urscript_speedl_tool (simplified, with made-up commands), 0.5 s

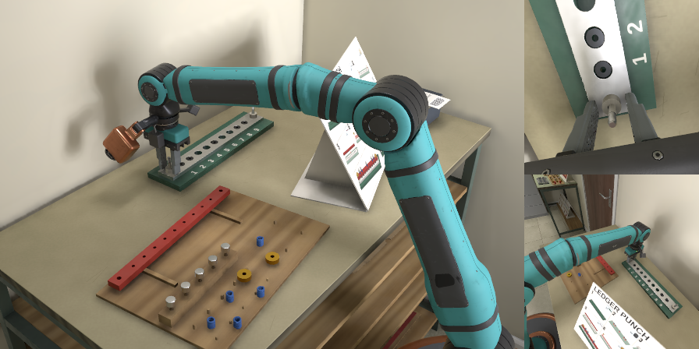R -232 835 1300, 0 100 0, 82 -1 -58, 34. Base. Camera 878, 0 55 83, 100 0 0

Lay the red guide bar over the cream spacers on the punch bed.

speedl(in_tool([-0.020, 0.021, -0.092, 0.00, 0.00, 0.00]), a=5)
rq_move(176)
set_base([0.000, 0.000, 0.000])
